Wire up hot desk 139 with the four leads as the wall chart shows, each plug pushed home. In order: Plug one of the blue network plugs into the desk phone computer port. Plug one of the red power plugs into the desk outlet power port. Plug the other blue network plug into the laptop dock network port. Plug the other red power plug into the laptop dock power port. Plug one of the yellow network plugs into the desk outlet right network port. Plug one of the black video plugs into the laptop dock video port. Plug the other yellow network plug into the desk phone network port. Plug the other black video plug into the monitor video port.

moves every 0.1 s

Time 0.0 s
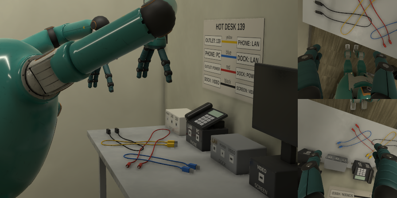C509 R508535598501600501443500582126t500425646i512574647m488574647e508492525 L458554669500600500557500418126t500575645i512426647m488426647e400508716

Rt500501500i500499500m500499500
R502504499500501500500t500509500i500491500m500491500 L495501507
R504509498501503501500t500512500i500488500m500488500 L487503518
R507516497502506501500t500511500i500489500m500489500 L477505532
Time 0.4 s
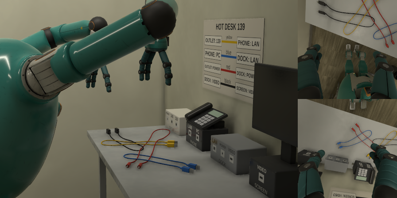C509 R509538598500600502445498584111t500435646i512563647m488563647e508492524 L454555674500600500557500418126t500575645i512426647m488426647e396509718

R509522496502510501500t500508499i500490499m500490499 L469507542
R510525495503512502500t500506500i500489500m500489500 L465508548
R511524495504513502500t500506500i500489500m500489500 L464508549
R511523494504514502500t500506500i500488500m500488500 L464507549e443496498
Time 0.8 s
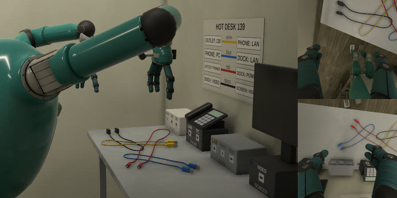C509 R514548596498600507462493592091t500443646i512551647m488551647e508497518 L439558695500600499557499418126t500575645i512426647m488426647e372511722

R510522495504515502500t500507500i500489500m500489500 L464507548
R509522495504515501500t500508500i500489500m500489500 L470506541501500500500
R508521496504514501500t500508500i500488500m500488500 L478504531
R509520496504514501500t500509500i500488500m500488500 L487502518
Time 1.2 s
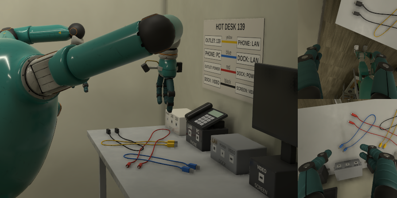C509 R517556594498599513480487597071t500451646i512539647m488539647e507501513 L428561711501600500557499418126t500575645i512426647m488426647e353509720

R509519495505514500500t500509500i500488500m500488500
R508519495505514500500t500509500i500488500m500488500
R508519496504514500500t500511500i500487500m500487500 L500500500
R508519496504514500500t500512500i500487500m500487500
